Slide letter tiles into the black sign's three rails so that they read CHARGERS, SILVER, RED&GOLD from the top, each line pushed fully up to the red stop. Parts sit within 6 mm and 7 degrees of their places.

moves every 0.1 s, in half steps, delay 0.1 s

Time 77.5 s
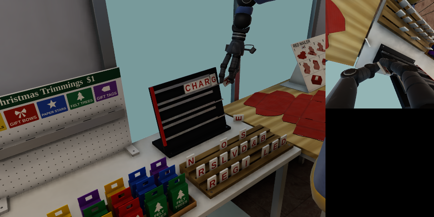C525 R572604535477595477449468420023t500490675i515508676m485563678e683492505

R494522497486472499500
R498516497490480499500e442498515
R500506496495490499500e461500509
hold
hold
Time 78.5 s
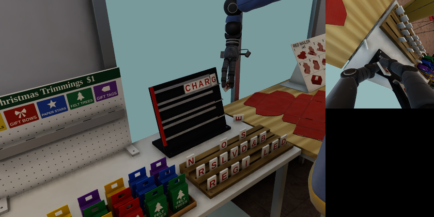C525 R571610535485591460467458416023t500490675i515508676m485563678e669492509

hold
hold
R494496494
R489496493500498500500e480496505
R483494491
R483494491
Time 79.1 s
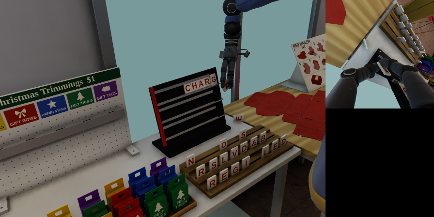C525 R569609535485590460468457416023t500490675i515508676m485563678e668492509

R489492493500498500500
R492482498
R497480499
R501480502
R499478503
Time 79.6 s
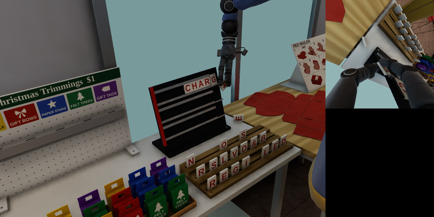C525 R567607534485590460468457415023t500490675i515508676m485563678e666491509

R498478501
R496478500
R496476500
R495476499
R493478500
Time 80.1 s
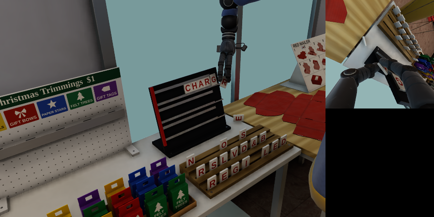C525 R567602536485591460468458415023t500490675i515508676m485563678e665489509

R492480498
R489480497
R488480495e488488503
R488482495e480482502
R488484495e480484502
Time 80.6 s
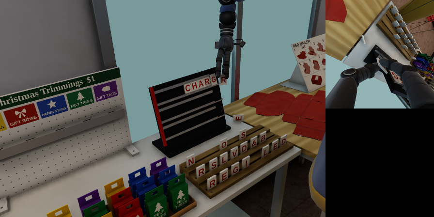C525 R564598536485591460468458415023t500490675i515508676m485563678e664486509

R488486495e485486502
R493490495
hold
hold
hold
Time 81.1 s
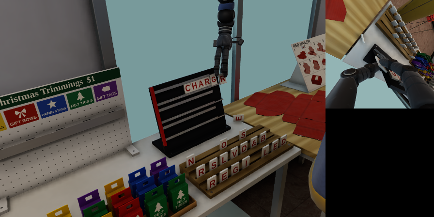C525 R563596536486591460468458415023t500490675i515508676m485563678e662482509

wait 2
R503496498
R511498503500502500500
R517502502502508499500
R521508497502514499500
R518516492503518498500
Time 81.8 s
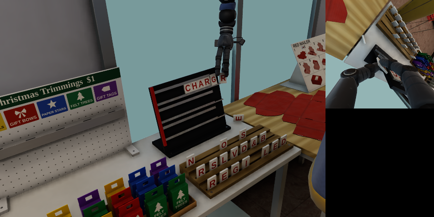C525 R565596537485591461466458416023t500490675i515508676m485563678e664483509

R512520489502520496500
R505522485502518496500
R500520488503516498500
R495512496502510499500
R495506499
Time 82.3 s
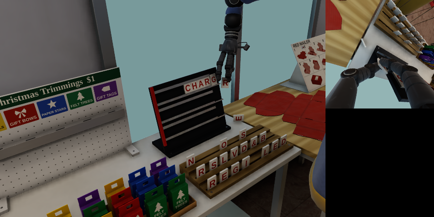C525 R567602535481592466451461422023t500490675i515508676m485563678e672487508

R494502501
R497498502
R498496501
R498498501
R498498501
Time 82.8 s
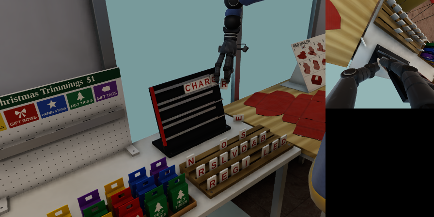C525 R566603536481592466450461422023t500490675i515508676m485563678e671488508

hold
hold
hold
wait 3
R508494491
R520490479
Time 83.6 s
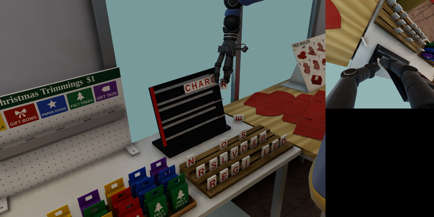C525 R566604536481592466450462422023t500490675i515508676m485563678e670488508

R534484462502496499500e536492491
R543484446506492499500e549488485
R542502425510486497500
R538522406513480495500
R528540401516476495500
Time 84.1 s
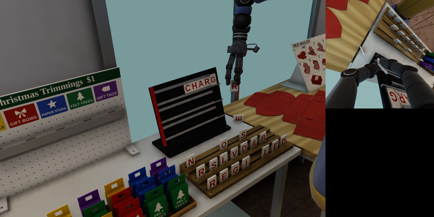C525 R576603522485595471456467416023t500490675i515508676m485563678e682486505

R520550403516476495500
R520554406516476495500e506516499
R521554407514476496500e503514501
R519560413514478496500e493520504
R514564425514480496500e482522508
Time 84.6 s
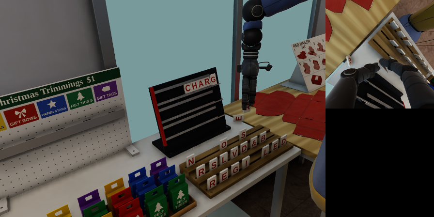C525 R583619497495599484476483404023t500490675i515508676m485563678e686490503

R508564454511486498500
R503558477504492500500
R504546491502496499500
R501530497
R501514497
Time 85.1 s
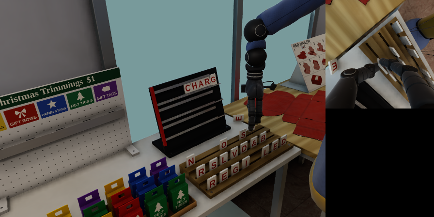C525 R585635489498600490485490402023t500490675i515508676m485563678e681497505

hold
hold
hold
hold
hold
hold
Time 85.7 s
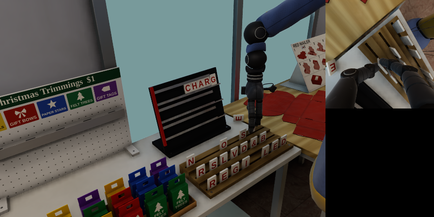C525 R585636489498600490485490402023t500490675i515508676m485563678e680498506

R498500497
R498504497
R501504497
R501504497
R501504497
R501504497
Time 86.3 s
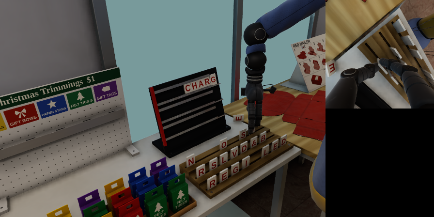C525 R584637489498600490485490402022t500490675i515508676m485563678e680498506

hold
hold
R500500496
R500496496
R500496496
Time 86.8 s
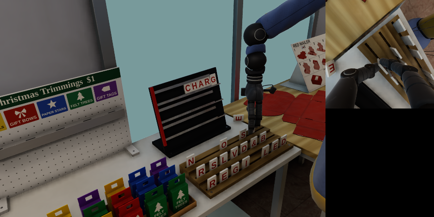C525 R585638489498600490485490402022t500491675i515508675m485563678e680499506

R501496495
R501498495
R501500497
R499502498
R499504498
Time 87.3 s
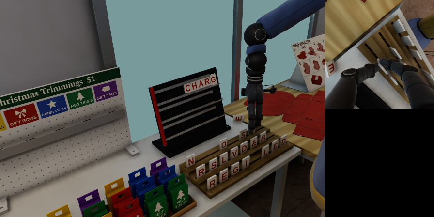C525 R585638489498600490485490402022t500491675i515508675m485563678e680499506

hold
hold
R500500496
R500498496
Re503494501
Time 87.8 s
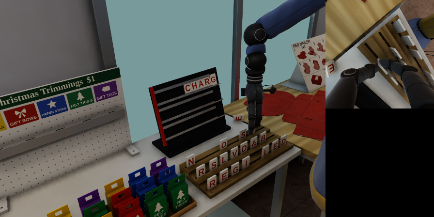C525 R585638489498600490485490402022t500491675i515508675m485563678e680499506

R499498498
hold
R499500498
hold
R501500497
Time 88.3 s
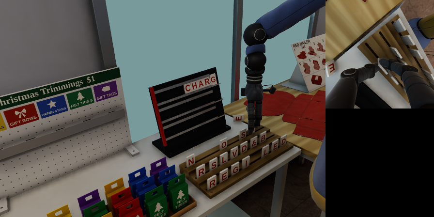C525 R584638489498600490485490402022t500491675i515508675m485563678e680498506

R501502497
R501504495
hold
hold
hold
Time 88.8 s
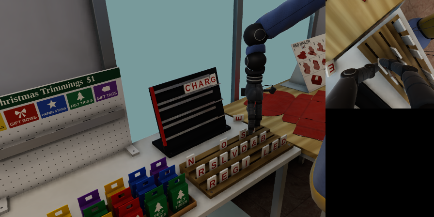C525 R584638489498600490485490402022t500491675i515508675m485563678e679498506

R501500497
R499498498
R499498498
R499498498
R499498498
R497498499
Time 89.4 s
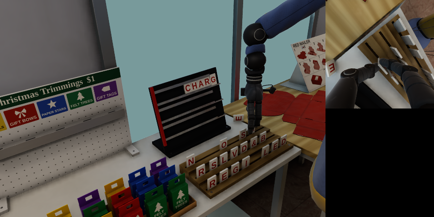C525 R584638489498600490485490402022t500490675i515508675m485563678e679498506

R499498498
R501500497
hold
R501500495
hold
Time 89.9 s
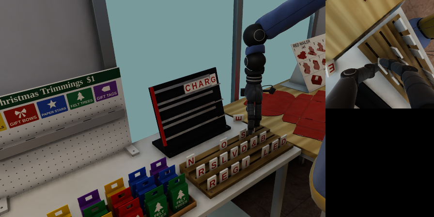C525 R584638489498600490485490402022t500490675i515508675m485563678e679499506

hold
hold
R501500497
R502504496
hold
hold
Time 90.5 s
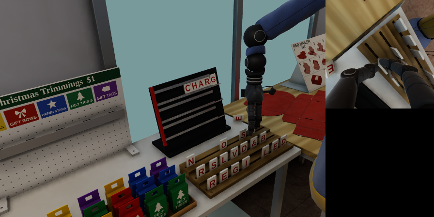C525 R585639489498600490485490402022t500490675i515508675m485563678e679499506

R500498496
hold
Rt500497500i500512501
R499498498t500495500i500511500
Rt500494500i500510499
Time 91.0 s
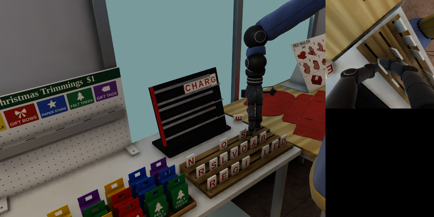C525 R585639489498600490485490402023t500490675i515509676m485563678e679499506

Rt500496501i500512501
Rt500500501i500505502
Rt500501501i500501502
Rt500501501i500498502
Ri500498501
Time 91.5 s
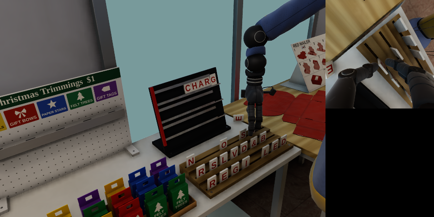C525 R585640489498600490485490402035t500486676i515523677m485563678e679499506

hold
Ri500499500
hold
hold
hold
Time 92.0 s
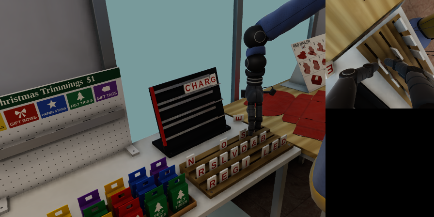C525 R585640489498600490485490402033t500486676i515521678m485563678e679499506

hold
R501494497
R499480498
R497464499500502500500e508484498
R497458499500512500500e511480498
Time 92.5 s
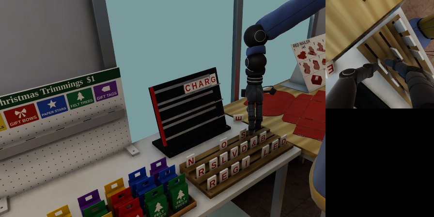C525 R585638489498600490485490402033t500486676i515521678m485563678e680499506

R499458498501524497500
R501464502501532497500
R501472509501538497500
R500482516500538496500
R503490521501538495500
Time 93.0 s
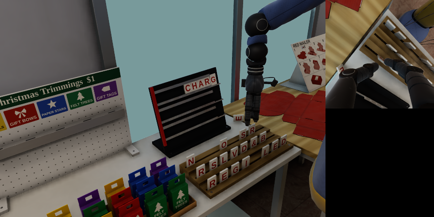C525 R584628490496600492462491408033t500486676i515521678m485563678e684495504

R502496524502538496500
R501498522501536497500
R502500524501536497500e504498500
R503500526501538497500
R502500524501538497500
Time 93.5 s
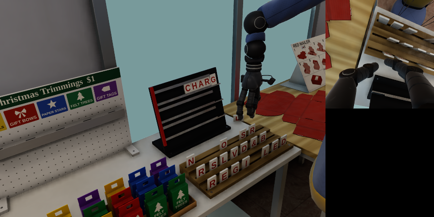C525 R585628498497600493431493428033t500486676i515521678m485563678e685495504

R502500524502538496500
R502500524502538496500
R502500524502536499500
R501500525502536499500
R502498524502538499500e503502501
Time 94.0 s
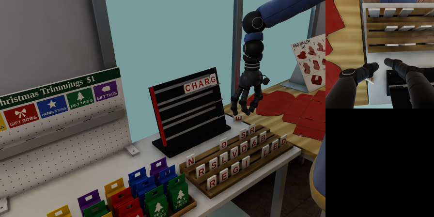C525 R586629505497600495410495457033t500486676i515521678m485563678e685496504

R502500527501538497500e498500501
R502500527501536497500e499502503
R501498525502536499500e502506499
R502498527502538499500e503502498
R503500526502538499500
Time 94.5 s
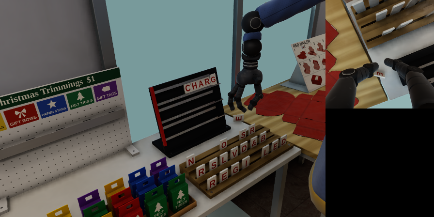C525 R586629513497600496400497492033t500486676i515521678m485563678e685496504

R501502525502538499500
R501502525502538499500
R499502526502536499500
R497504527502536499500
R496506525502538499500
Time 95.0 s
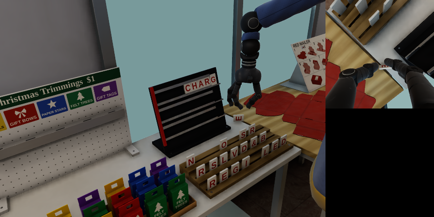C525 R587631521497600498404498528033t500486676i515521678m485563678e685498504

R492508523502538499500
R488512519502538499500e481508507
R485518513502538499500e478508506
R483518510501536502500e482512506
R481520507501536502500
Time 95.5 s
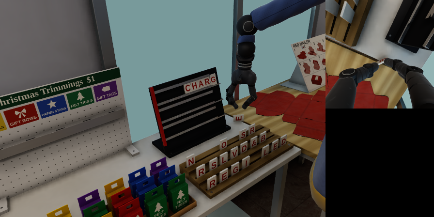C525 R584634528497600499421498561033t500486676i515521678m485563678e681500505

R480520502502536499500
R478516501503528501500
R481520499501516502500
R489512497
R498502497500502500500
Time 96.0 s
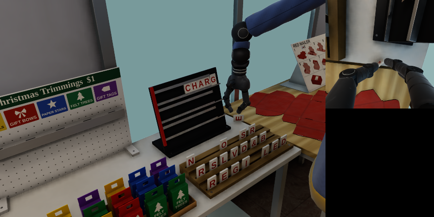C525 R579641530496600500441498580033t500486676i515521678m485563678e675504507

R501496497
hold
hold
hold
Rt500496500i500513501m500479500
Ri500514501m500481501
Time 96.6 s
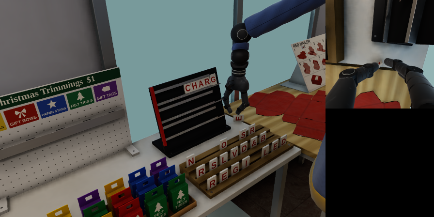C525 R578642530496600500441498581033t500486676i515521678m485562678e674505507

Ri500514501m500482501
Ri500514500m500485500
Ri500514499m500485500
Ri500514499m500485499
Rm500487499
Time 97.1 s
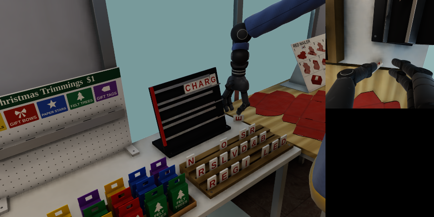C525 R578642530496600500441498581034t500482677i515544679m485534679e675505507

Rm500491499
hold
hold
R495508496m500499500
R493520495
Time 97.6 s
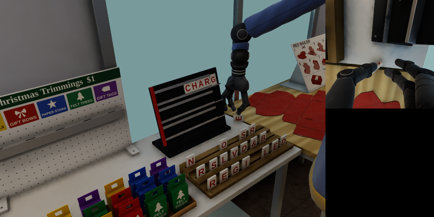C525 R578642530496600500441498581032t500482677i515550678m485523678e675505507

R495526496
R499524498
R500520500
R500512500
R500504500
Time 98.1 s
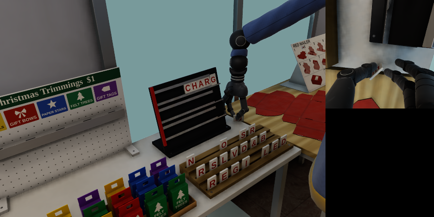C525 R577649530497600500441498581032t500482677i515550678m485523678e672508508

hold
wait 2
Rt500510498m500487498
hold
Rm500487498
Rm500492498
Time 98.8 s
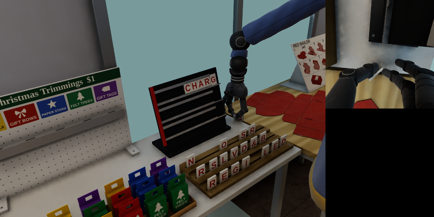C525 R577649530496600500441498581020t500489675i515550678m485514677e672509508

Rt500504499m500489497
Rt500506499m500486496
Rt500508497m500485495
Rt500509497m500484493
Rt500510496m500483491
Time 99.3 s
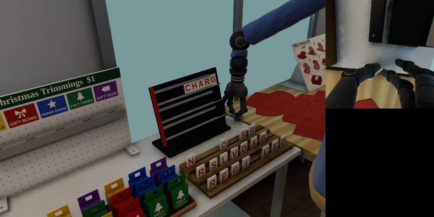C525 R577649530496600500441498581017t500490676i515550678m485509677e672509508

Rt500511495
hold
hold
R501482497e498492501
R503464498501498502500e509482499
R505454497498494513500
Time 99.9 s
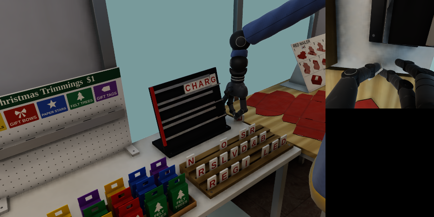C525 R577648530496600500441498581016t500491676i515550678m485508677e672508508

R511452491495490524500
R518452487494488529500
R520460479494486534500
R523468473492484535500
R526472469492484535500
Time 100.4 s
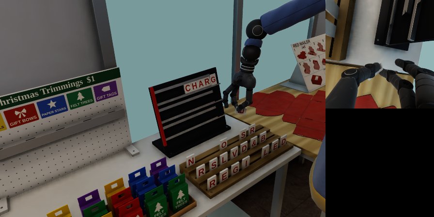C525 R580637528476597496435488575016t500491676i515550678m485508677e693504501

R527476466492486535500
R527480463492486535500
R529482462492484535500
R530484464492484535500
R528484465493486536500
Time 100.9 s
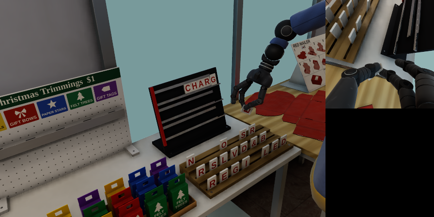C525 R587631519450585484431471566016t500491676i515550678m485508677e716504488

R528484465493486536500
R530484464494484534500
R530484464494484534500
R527486463492486535500
R528488465492486535500
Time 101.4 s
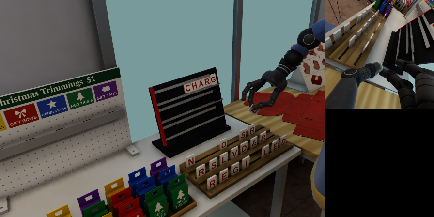C525 R594627509429565471434453559016t500491676i515550678m485508677e729504478

R525490463492484535500
R522496462492484535500
R516510463494486534500
R506524466494486534500e461534529
R497532471494486529500e444546539
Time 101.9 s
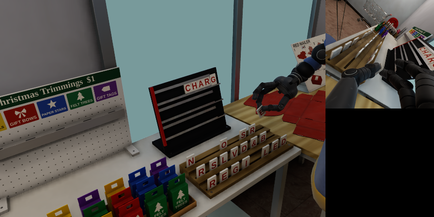C525 R600625500418538457443437553016t500491676i515550678m485508677e730506477

R491536477493488525500e445552536
R491530480e458544524
R494520485499500505500
R498506489
R499500494
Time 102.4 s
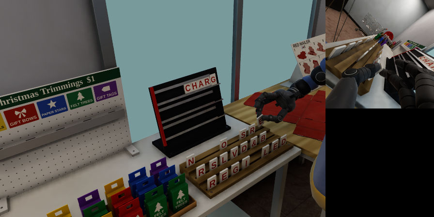C525 R599634495417521449451430552016t500491676i515550678m485508677e720516484

hold
hold
hold
hold
hold
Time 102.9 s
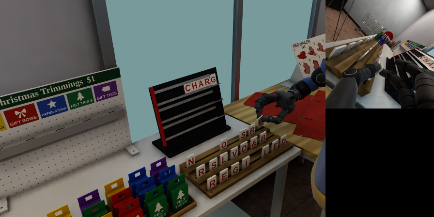C525 R599634494416521449451430552016t500491676i515550678m485508677e720516484

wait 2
R498500497
R498504497
R498506497
R499504498
R499502498
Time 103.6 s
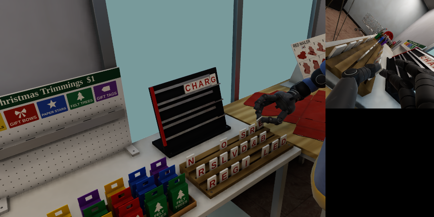C525 R598635494416521449451430552016t500491676i515550678m485508677e719517484

R501502497502500499500
hold
R501498497
hold
hold
R499500498
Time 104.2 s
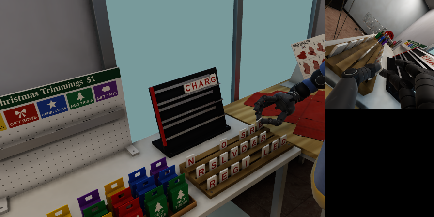C525 R598636494416522449451430551016t500491676i515550678m485508677e718517485

R499502498
R501504497
R501504497
R501502497
R503502498
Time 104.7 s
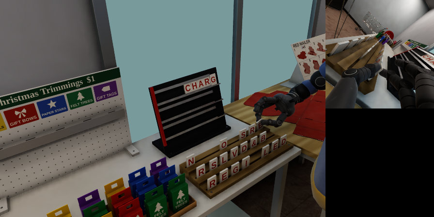C525 R598638494416521449451430551016t500491676i515550678m485508677e718518485

hold
hold
R499498498
hold
hold
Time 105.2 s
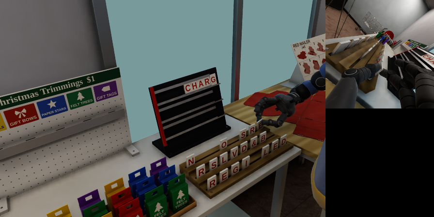C525 R599639495416521449451430551016t500491675i515550678m485509677e718519485

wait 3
Rt500493501m500509499
Rt500490502m500513502
Rt500487503m500516504
Rt500493502m500519505
Rt500501500m500517503
